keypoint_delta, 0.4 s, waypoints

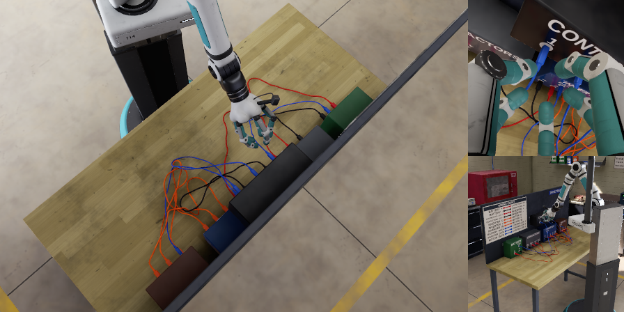R 119 1036 393, 44 71 -55, -88 22 -43, 40, tips 0 -28 147, 27 -8 146, 16 23 146, -16 23 146, -27 -9 146. Base. Camera 1351, 4 95 31, 100 -4 0

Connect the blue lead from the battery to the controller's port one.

R485471515504499501496501497t500501500i500500500m500500499r500500500l499499500
